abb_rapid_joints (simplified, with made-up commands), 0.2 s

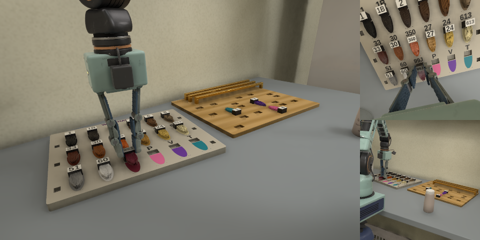R joints -27 40 -2 84 2 56 36, 540 247 52, 0 0 -100, -20 -98 0, 23. Torso joints 352. Base. Camera 156 405 275, 73 -56 -40, -62 -78 -4
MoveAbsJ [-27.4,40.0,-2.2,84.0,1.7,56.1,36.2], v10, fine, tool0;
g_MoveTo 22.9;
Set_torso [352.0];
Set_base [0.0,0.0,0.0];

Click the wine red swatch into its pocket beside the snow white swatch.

MoveAbsJ [-27.3,40.4,-2.2,84.0,1.7,55.7,36.1], v30, fine, tool0;
g_MoveTo 0.0;
